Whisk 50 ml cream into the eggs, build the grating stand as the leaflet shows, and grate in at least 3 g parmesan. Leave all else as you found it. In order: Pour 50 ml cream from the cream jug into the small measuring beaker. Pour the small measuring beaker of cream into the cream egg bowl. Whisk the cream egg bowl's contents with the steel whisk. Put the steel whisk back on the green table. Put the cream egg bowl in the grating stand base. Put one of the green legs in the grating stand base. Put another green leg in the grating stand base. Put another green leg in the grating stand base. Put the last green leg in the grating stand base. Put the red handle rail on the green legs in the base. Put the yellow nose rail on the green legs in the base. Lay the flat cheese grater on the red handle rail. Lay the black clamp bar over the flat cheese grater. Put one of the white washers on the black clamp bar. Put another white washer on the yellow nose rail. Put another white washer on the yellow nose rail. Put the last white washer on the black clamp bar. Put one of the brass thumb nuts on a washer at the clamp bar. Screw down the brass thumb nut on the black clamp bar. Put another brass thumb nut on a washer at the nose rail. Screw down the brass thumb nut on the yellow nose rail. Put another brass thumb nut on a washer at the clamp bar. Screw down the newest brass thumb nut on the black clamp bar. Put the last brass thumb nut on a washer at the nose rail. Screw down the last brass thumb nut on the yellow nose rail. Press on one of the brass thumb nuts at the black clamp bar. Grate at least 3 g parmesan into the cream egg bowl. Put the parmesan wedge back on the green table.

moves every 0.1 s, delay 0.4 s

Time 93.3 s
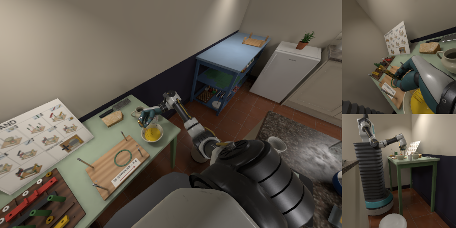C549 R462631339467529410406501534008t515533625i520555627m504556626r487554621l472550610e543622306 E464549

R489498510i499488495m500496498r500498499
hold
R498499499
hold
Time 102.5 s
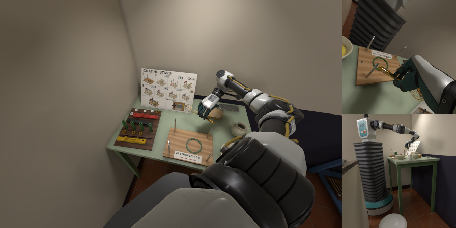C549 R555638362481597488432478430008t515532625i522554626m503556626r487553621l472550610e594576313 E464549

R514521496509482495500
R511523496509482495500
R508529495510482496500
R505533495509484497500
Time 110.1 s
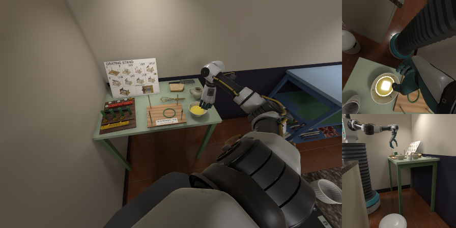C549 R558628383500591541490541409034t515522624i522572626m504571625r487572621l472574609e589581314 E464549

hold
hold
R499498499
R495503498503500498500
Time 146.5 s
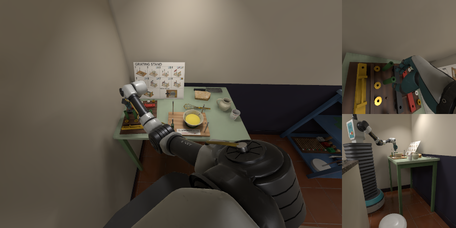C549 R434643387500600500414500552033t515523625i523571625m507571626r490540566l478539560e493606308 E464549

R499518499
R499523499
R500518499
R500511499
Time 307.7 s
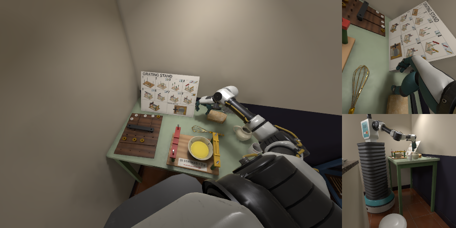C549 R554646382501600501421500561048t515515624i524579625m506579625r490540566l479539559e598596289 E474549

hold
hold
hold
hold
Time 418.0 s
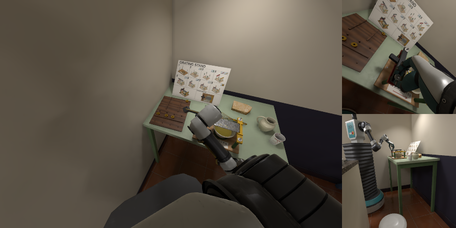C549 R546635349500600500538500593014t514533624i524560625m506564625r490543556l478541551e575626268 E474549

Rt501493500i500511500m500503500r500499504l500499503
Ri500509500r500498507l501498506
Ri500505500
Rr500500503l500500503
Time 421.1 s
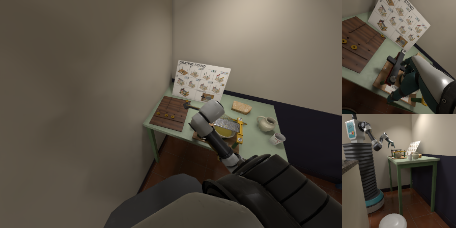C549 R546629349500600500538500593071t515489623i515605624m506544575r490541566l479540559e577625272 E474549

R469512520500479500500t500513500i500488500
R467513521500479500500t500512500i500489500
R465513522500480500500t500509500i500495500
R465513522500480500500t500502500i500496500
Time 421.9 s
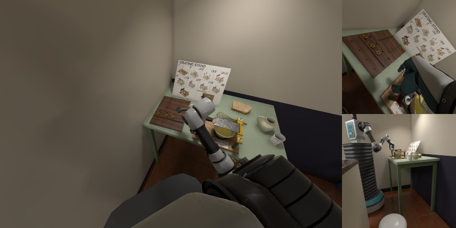C549 R529636360500600499494501600026t515519625i515575625m506544574r490541566l479540559e563630275 E474549

R468512520500480501500t500499500i500502500m500500501r500500501
R472511518500480501500t500497500m500500501r500500501l500500501
R477508515501480501500
R482506511501481500500
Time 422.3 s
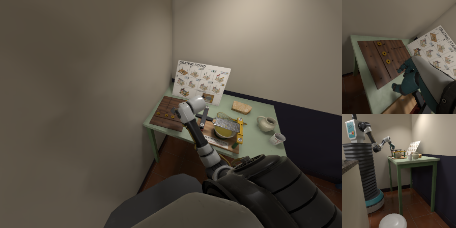C549 R517641369501600500468500595020t515522624i515570625m506544573r490541565l479540559e551631280 E474549

R489502506501487500500
hold
hold
R500498499
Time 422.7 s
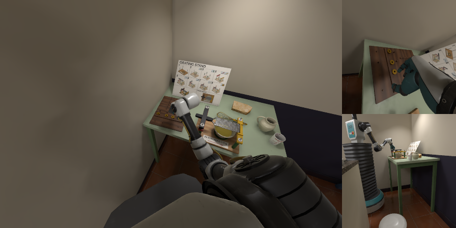C549 R507646376500600500442500582024t515520624i515574625m506544574r490540566l478539560e544629287 E474549

hold
R493501504500496500500
R480504512500489500500
R466508522499483501500
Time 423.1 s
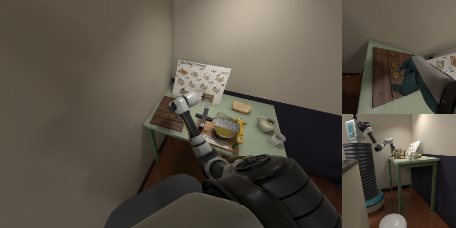C549 R506647376501600500438500578024t515520624i515574625m506544574r490540566l478539560e543628289 E474549

R457511528500481501500
R454513531500481501500
R454515531501481500500
R458515529501482500500
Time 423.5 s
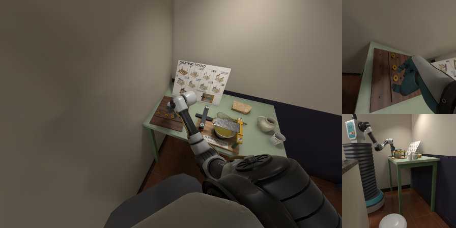C549 R501648380500600500432500573024t515520624i515574625m506543574r490540566l478539560e541627291 E474549

R464517524501482500500
R472517519501484500500
R482512511501489500500
hold
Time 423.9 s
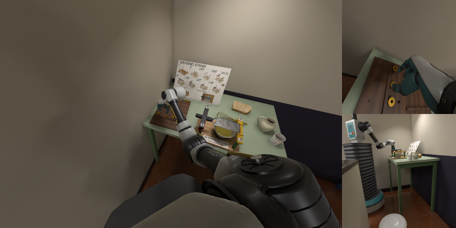C549 R485654391500600499416500554024t515520624i515574625m506543574r490540566l478539560e528619302 E474549

hold
hold
hold
hold
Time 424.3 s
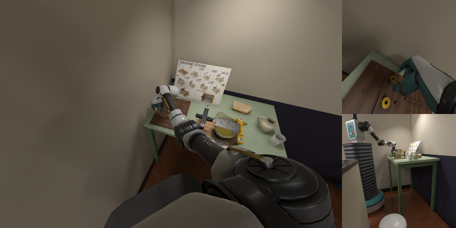C549 R476660397500600500407500537024t515520624i515574625m506543574r490540566l478539560e518605314 E474549

hold
R501498498
hold
hold
hold
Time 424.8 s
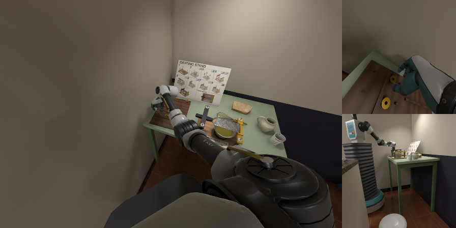C549 R476660398500600500407500538024t515520624i515574625m506543574r490540566l478539560e518606314 E474549

R500506499
R500514499
R500518499
R500516499
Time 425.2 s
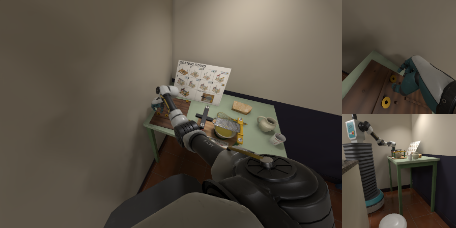C549 R476660397500600500407500538024t515520624i515574625m506543574r490540566l478539560e518606314 E474549

R499509498
hold
hold
hold
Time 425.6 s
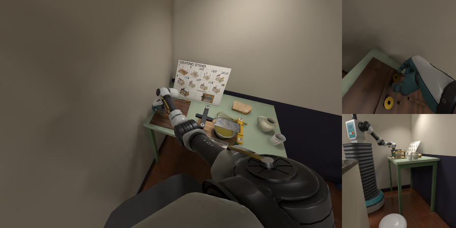C549 R476666398500600500407500538024t515520624i515574625m506543574r490540566l478539560e518605315 E474549

hold
R500498499t500505500i500496500
hold
Rt500505500i500496500
Rt500504500i500496500
Rt500504500i500496500
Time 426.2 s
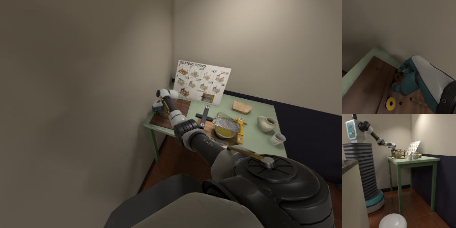C549 R476667397500600500407500538024t515520624i515574625m506543574r490540566l478539560e518605315 E474549

Ri500496500
Rt500504500i500496500
Ri500495500
Rt500501500i500498500
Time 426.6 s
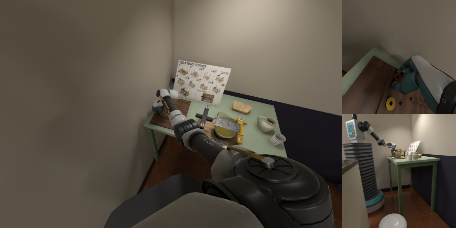C549 R476667397500600500407500538015t515526624i516569625m506543574r490540566l478539560e518605315 E474549

Rt500505498i500495498m500500499r500500499l501500499
Rt500509497i501491497m500500497r500500497l501500497
Rt500511497i501490497
Ri501490497m500500497r500500497l501500497
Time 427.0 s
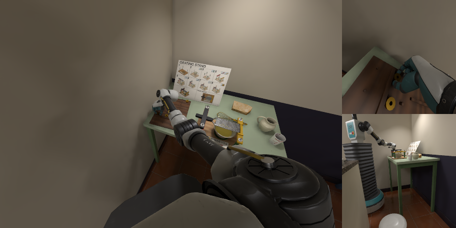C549 R476667398500600500407500538011t515528625i516566626m506543574r490540566l478539560e518605315 E474549

Rm500500497r500500497l501500497
Rm500500497r500500497
Rm500500497r500500497l500500498
Rm500500497r500500497l500500498
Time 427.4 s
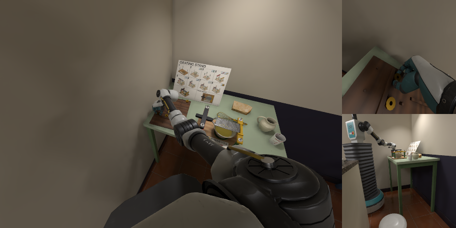C549 R476667397500600500407500538010t515529624i515565625m506544571r490540564l479539557e518605315 E474549

hold
Rm500500497r500501497l500501498
hold
R499497499
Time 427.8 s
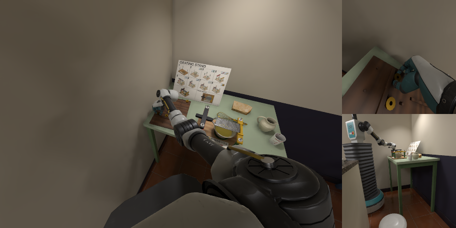C549 R476667397500600500407500538010t515529624i515564625m506544568r490540560l479539554e518605315 E474549

Rm500501498r499501499l500501499
hold
R499498498
Rr500502499l500501500
R500496498
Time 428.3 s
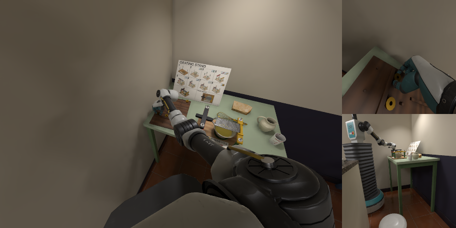C549 R476667398500600500407500538010t515529624i515564625m506544564r490541557l479541552e518605315 E474549

R500488498
R502479497
R509471491
R519468483
R529466474500501500500
R535466469
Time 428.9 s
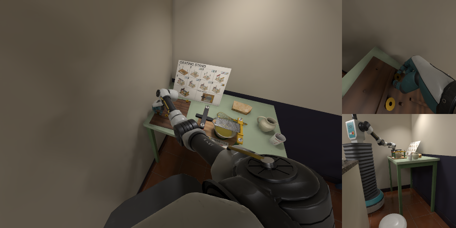C549 R476665397500600500407500538010t515529624i515564625m506545563r490543556l478542551e518606314 E474549

R539467465
R537470467499501500500
R525480477
R511490489
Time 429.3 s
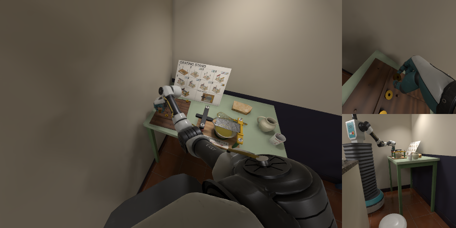C549 R484653391500600501408500539010t515529624i515564625m506545563r490543556l478542551e528616306 E474549

R501497497
hold
hold
hold
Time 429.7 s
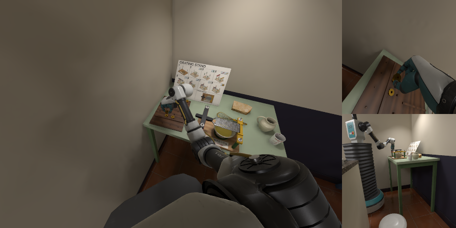C549 R495644381500600501408499540010t515529624i515564625m506545563r490543556l478542551e538621302 E474549

hold
R501498499
hold
hold
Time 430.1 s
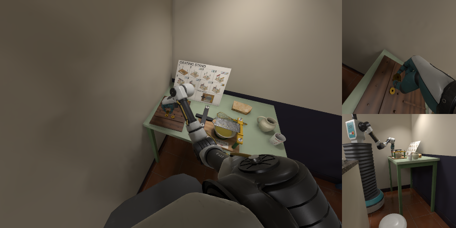C549 R495644381500600500408500540010t515529624i515564625m506545563r490543556l478542551e539621301 E474549

hold
B500500499
B505498491
B514495476
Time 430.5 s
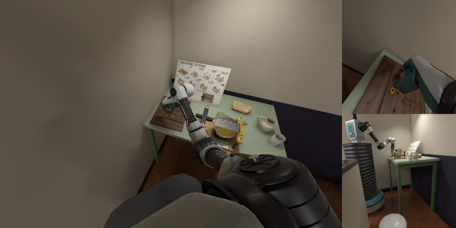C549 R496644381500600500408500540010t515529624i515564625m506545563r490543556l478542551e539621302 E474549

B525491457
B533487443
B539484433
B542483430
B540484431
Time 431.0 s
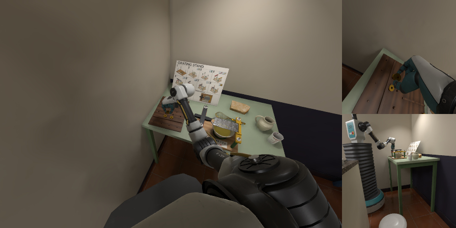C549 R496644382500600500408500540010t515529624i515564625m506545563r490543556l478542551e539621304 E474549

B536486438
B529488448
B520492464
B510496482
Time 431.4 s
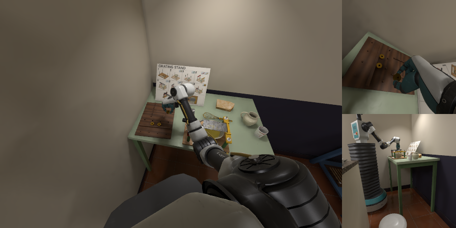C549 R496644381500600500408500540010t515529624i515564625m506545563r490543556l478542551e540621302 E474549

hold
hold
hold
hold
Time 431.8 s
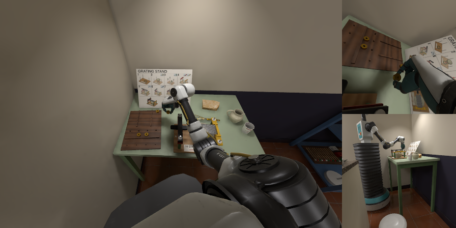C549 R496644380500600500408500540010t515529624i515564625m506545563r490543556l478542551e540621300 E474549

hold
hold
hold
hold
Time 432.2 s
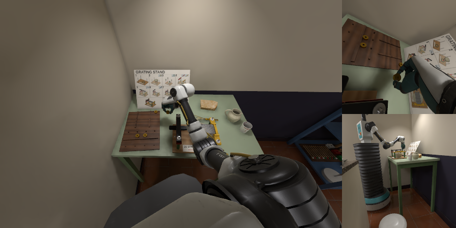C549 R496644381500600500408500539010t515529624i515564625m506545563r490543556l478542551e539621302 E474549

Rt499510497
hold
hold
R505483490499503498500
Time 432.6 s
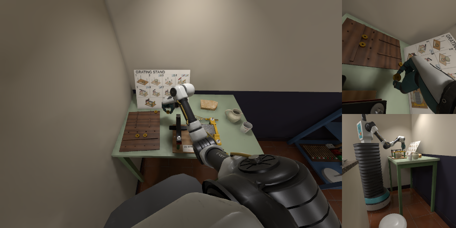C549 R496644381500600500408500540010t515529624i515564625m506545563r490543556l478542551e539621301 E474549

R510469481499505497500
R519461474499507498500
R525464473499506499500
R529471475500505500500
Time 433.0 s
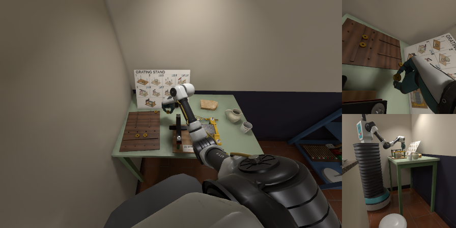C549 R496644381500600500408500540010t514529624i515564625m506545563r490543556l478542551e539621302 E474549

R528478479501504501500
R525488483501504502500
R520494486500504502500
R511498490
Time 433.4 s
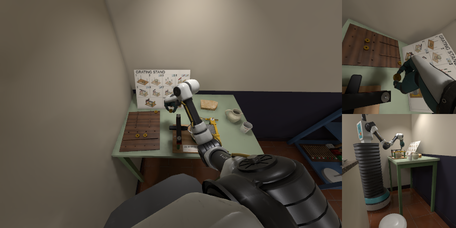C549 R503631372502600499412502547010t514530624i515564625m506545563r490543556l478542551e550622299 E474549

hold
hold
R499499500
Rt502510498
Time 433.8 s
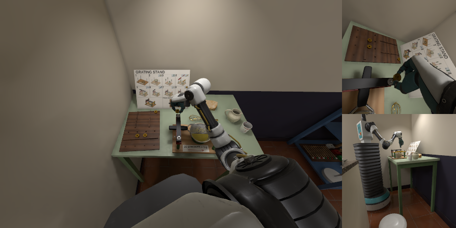C549 R512627366500600500414500551010t514529624i515564625m506545563r490543556l478542551e567619296 E474549

hold
R499500499
R499503498
R498504498
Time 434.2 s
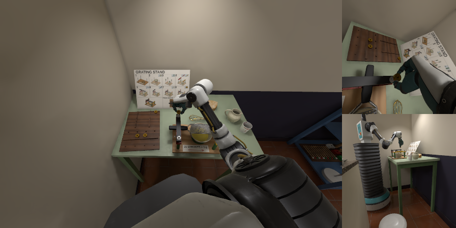C549 R513627366500600499414500552010t514529624i515564625m506545563r490543556l478542551e568619296 E474549

hold
R499500500501500500500
hold
hold
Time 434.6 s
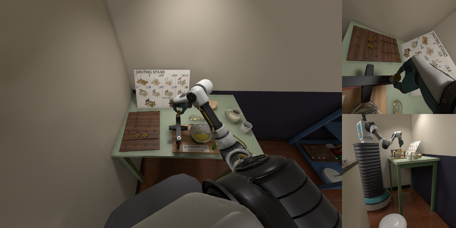C549 R513628366500600499414500552010t515529624i515564625m506545563r490543556l478542551e567619295 E474549

hold
R499500499
R499503499
R498505499
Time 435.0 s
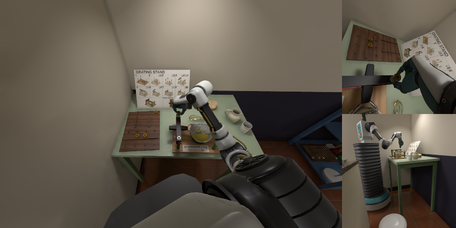C549 R513629366500600500414500552010t515529624i515564625m506545563r490543556l478542551e567620294 E474549

R499505499
R499504499t500510497
hold
hold
hold
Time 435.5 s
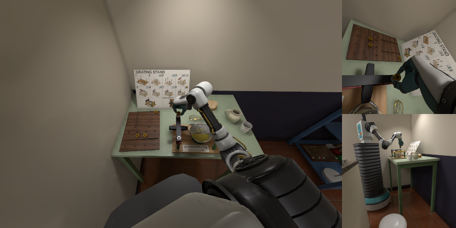C549 R512631366500600500414500552010t515529624i515564625m506545563r490543556l478542551e567621294 E474549

hold
hold
R498499499
hold
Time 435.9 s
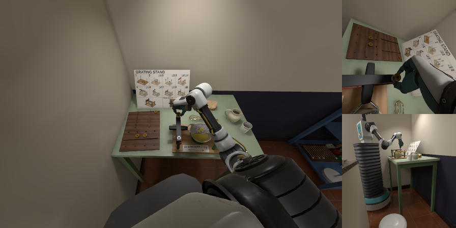C549 R513632366500600500414500552010t515530624i515565625m506545563r490543556l478542551e567621293 E474549

hold
R498498500
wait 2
Rt499509497i501492498
Rt500504499i501497499
